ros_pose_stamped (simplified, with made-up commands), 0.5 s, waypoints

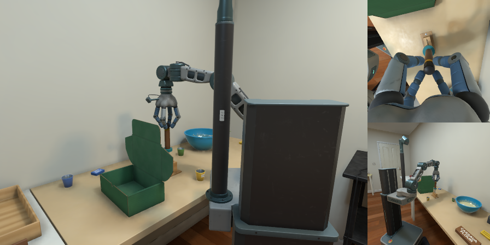R 332 421 272, 1 -1 -100, 99 -10 1, 34, tips 0 -27 157, 26 0 157, 0 27 158, -26 0 157. Base. Camera -740 189 504, 97 13 -20, 13 -99 0
pose: {position: {x: 0.3315, y: 0.4213, z: 0.2719}, orientation: {x: 0.742, y: 0.670, z: 0.001, w: 0.006}}
gripper: {position: 0.0344}
thumb: {thumb_x: 0.0000, thumb_y: -0.0268, thumb_z: 0.1573}
index: {index_x: 0.0262, index_y: 0.0000, index_z: 0.1570}
middle: {middle_x: 0.0000, middle_y: 0.0266, middle_z: 0.1577}
ring: {ring_x: -0.0265, ring_y: 0.0000, ring_z: 0.1572}
base: {forward: 0.0000, left: 0.0000, turn_left: 0.000}

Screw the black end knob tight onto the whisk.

pose: {position: {x: 0.3312, y: 0.4211, z: 0.2717}, orientation: {x: 0.271, y: 0.963, z: -0.001, w: 0.004}}
gripper: {position: 0.0347}
thumb: {thumb_x: 0.0000, thumb_y: -0.0264, thumb_z: 0.1573}
index: {index_x: 0.0260, index_y: 0.0000, index_z: 0.1571}
middle: {middle_x: 0.0000, middle_y: 0.0261, middle_z: 0.1572}
ring: {ring_x: -0.0267, ring_y: 0.0000, ring_z: 0.1572}
base: {forward: 0.0001, left: 0.0000, turn_left: 0.000}
